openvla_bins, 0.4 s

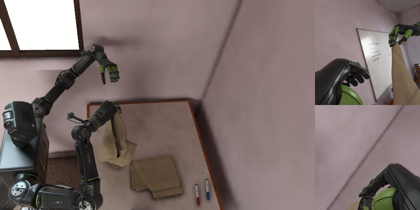R -203 13 1306, 38 -4 93, 49 -84 -23, 0, tips 17 39 125, 22 51 126, 8 50 126, -12 47 122, -28 49 110. L -273 -133 1534, 12 99 1, -67 7 73, 68, tips 15 -5 124, 21 -88 125, 4 -88 125, -13 -88 122, -27 -87 110. Base. Camera 1673, 13 -63 -77

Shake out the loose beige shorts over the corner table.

133 115 127 127 136 137 0 128 128 128 128 128 128 128 128 128 128 128 128 128 128 128 122 132 152 97 81 124 183 128 128 128 128 128 128 128 128 128 128 128 128 128 128 128 128 128 128
